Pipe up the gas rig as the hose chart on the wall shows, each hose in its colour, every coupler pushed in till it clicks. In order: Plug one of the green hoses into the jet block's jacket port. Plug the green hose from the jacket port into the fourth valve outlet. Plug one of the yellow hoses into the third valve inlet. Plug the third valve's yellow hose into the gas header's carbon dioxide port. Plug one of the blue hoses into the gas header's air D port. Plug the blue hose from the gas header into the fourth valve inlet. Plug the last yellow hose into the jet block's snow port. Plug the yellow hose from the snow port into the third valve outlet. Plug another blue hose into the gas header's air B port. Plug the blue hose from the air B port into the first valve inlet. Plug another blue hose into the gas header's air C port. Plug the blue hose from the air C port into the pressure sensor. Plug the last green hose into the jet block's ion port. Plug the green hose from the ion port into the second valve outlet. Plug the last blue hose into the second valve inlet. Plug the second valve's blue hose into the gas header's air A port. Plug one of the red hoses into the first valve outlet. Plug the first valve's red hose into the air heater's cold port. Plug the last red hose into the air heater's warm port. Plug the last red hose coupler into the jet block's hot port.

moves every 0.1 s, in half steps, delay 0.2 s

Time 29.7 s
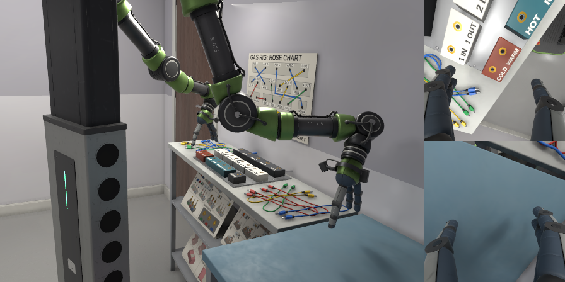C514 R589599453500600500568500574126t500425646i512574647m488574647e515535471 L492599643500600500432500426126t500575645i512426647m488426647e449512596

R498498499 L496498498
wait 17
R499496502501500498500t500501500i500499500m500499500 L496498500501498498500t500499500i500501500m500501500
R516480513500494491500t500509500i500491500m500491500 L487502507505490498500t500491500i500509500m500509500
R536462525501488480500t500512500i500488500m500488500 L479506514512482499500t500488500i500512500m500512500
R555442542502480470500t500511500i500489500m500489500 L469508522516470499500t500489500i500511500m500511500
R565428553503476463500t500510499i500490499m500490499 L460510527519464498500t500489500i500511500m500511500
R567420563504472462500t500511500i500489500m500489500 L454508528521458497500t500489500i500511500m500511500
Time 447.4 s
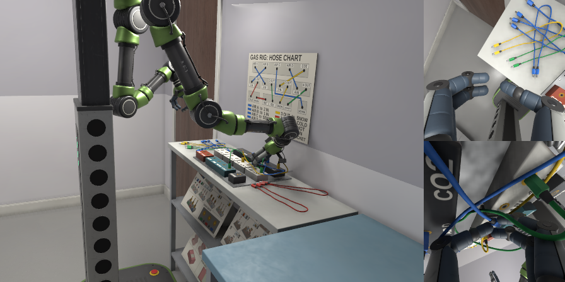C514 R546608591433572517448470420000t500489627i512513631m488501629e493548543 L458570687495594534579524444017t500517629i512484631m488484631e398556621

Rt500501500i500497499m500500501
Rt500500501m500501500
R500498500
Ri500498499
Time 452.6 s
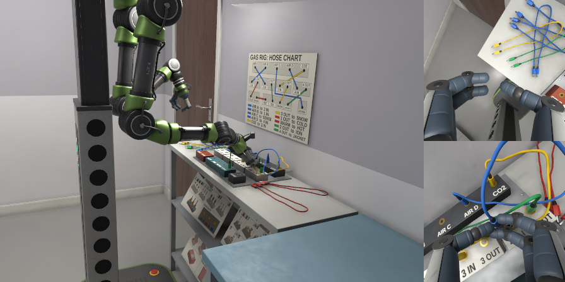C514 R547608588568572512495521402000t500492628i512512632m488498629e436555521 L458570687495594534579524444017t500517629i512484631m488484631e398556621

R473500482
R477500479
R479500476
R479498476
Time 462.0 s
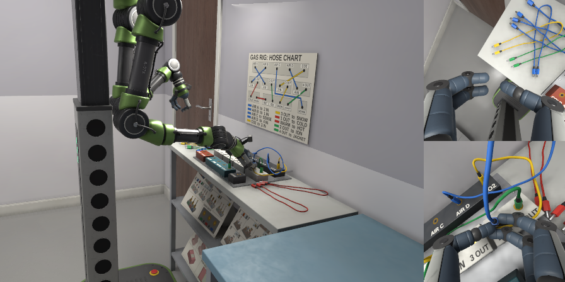C514 R546610584570570512493524403000t500493626i512513632m488496627e432554520 L458570687495594534579524444017t500517629i512484631m488484631e398556621

hold
hold
R499506502498500513500
R499506502495500522500
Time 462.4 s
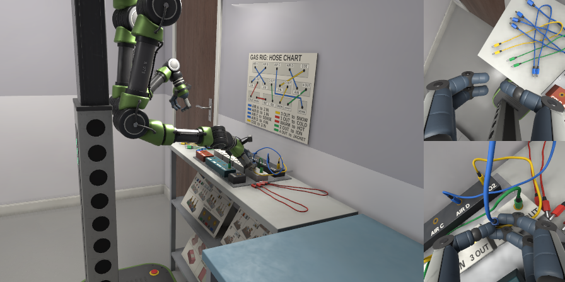C514 R546610584570570512493524403000t500493626i512513632m488496627e432554520 L458570687495594534579524444017t500517629i512484631m488484631e398556621

R499506502495500531500
R497506501494500533500
R496508500496500525500
R494512499
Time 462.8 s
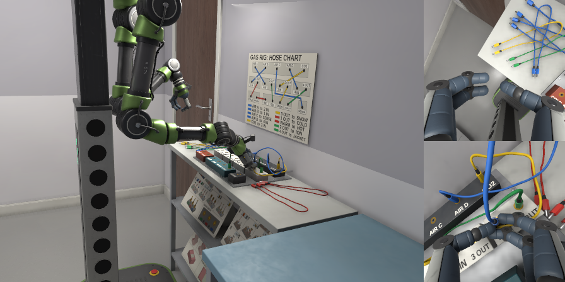C514 R546610584562578511491521403000t500493626i512513632m488496627e434555522 L458570687495594534579524444017t500517629i512484631m488484631e398556621

R494516499
R494516499
R492516498
hold
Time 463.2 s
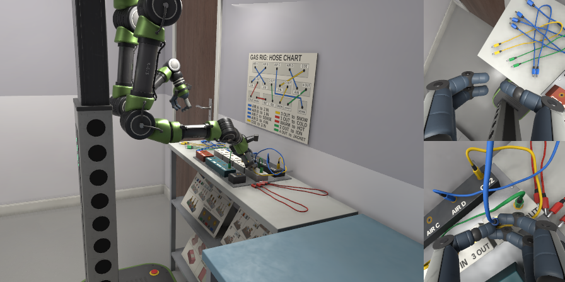C514 R546610584556582510489519402000t500493626i512513632m488496627e437555523 L458570687495594534579524444017t500517629i512484631m488484631e398556621

hold
hold
hold
hold
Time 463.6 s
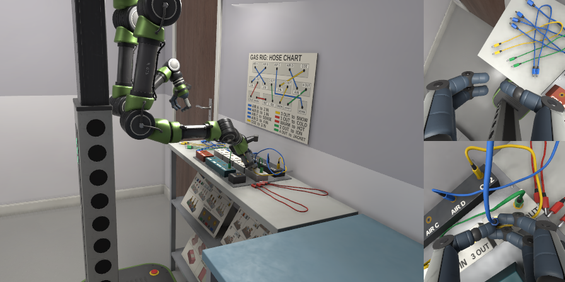C514 R546611584556582510489519402000t500493626i512513632m488496627e437555523 L458570687495594534579524444017t500517629i512484631m488484631e398556621

R491516500
R491518500
R489522499
R487524498
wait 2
Rt500510494i500487493m500493497
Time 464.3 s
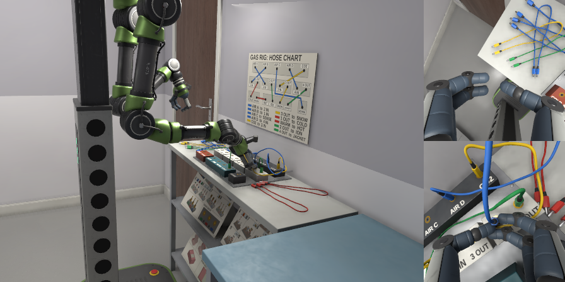C514 R546612584556582510489519402000t500493626i512512632m488495627e437555523 L458570687495594534579524444017t500517629i512484631m488484631e398556621

R496512503t500506497i500491496m500496499
Rt500504499i500493498m500498501
Rt500502500i500495498m500500501
Rt500500501i500496499m500501501
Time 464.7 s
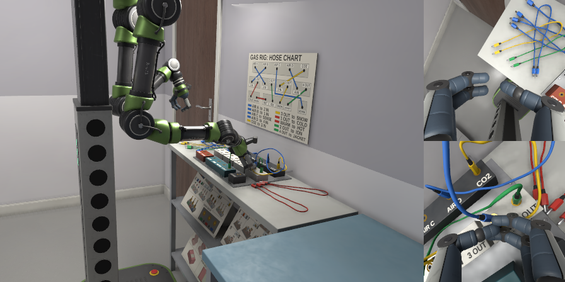C514 R545612583555583510489519402000t500499623i512505628m488493625e436555523 L458569687495594534579524444017t500517629i512484631m488484631e398556621

R500500500500500500500t500499502i500498500m500503502
Rt500497503i500500501m500504503
Rm500504503
R502502501i500499500
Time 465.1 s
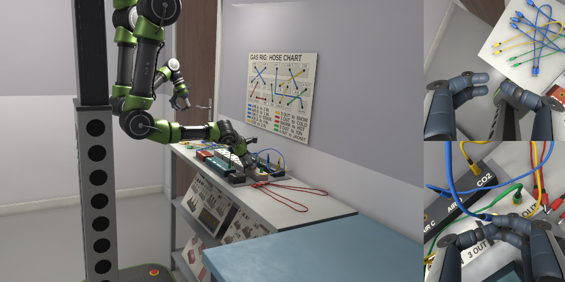C514 R545612583555583510489519402000t500497625i512506629m488495627e436555523 L458570687495594534579524444017t500517629i512484631m488484631e398556621

hold
hold
hold
hold
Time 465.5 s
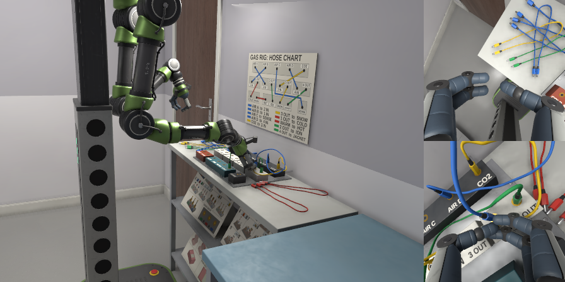C514 R545612584555583510489519402000t500497626i512506630m488495628e436555523 L458570687495594534579524444017t500517629i512484631m488484631e398556621

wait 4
Rt500497502i500499500m500503502
Rt500496502m500504502
Rm500505502
Rt500497502i500498500m500503502
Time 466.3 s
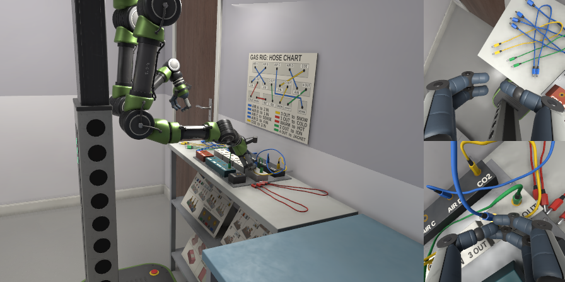C514 R545612584555583510489519402000t500497626i512506630m488495628e436555523 L458570687495594534579524444017t500517629i512484631m488484631e398556621

hold
R500502500m500504502
R497502501t500495502i500502500m500509502
R494500499501500498500t500490503i500507500m500516503
R489496499501500494500t500487504i500509501m500519503
R487490498502500487500m500521504
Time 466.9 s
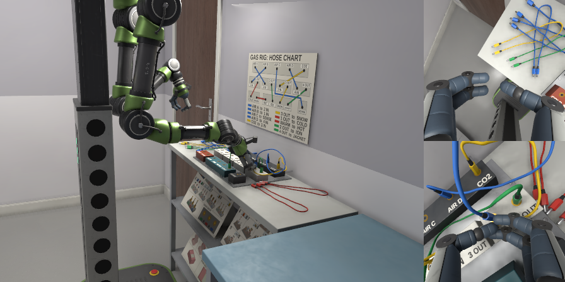C514 R545612584556583510489519402000t500496625i512508630m488496627e436555523 L458570687495594534579524444017t500517629i512484631m488484631e398556621

R486488497503500486500m500519503
R490482497504500484500i500502500m500514502
R492480498504500484500m500510502
R496478500503500486500t500499500m500500501
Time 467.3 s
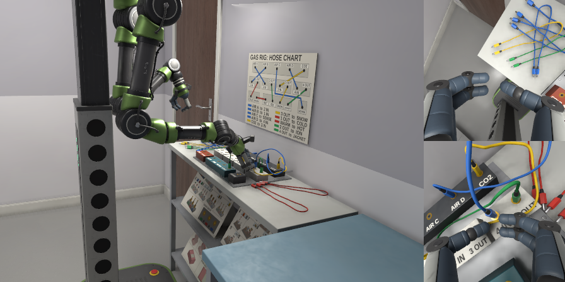C514 R543610583561579511490521403016t500484630i512515631m488519630e433554521 L458570687495594534579524444017t500517629i512484631m488484631e398556621

R496482500502500487500m500495500
R497486501
Rm500496499
hold
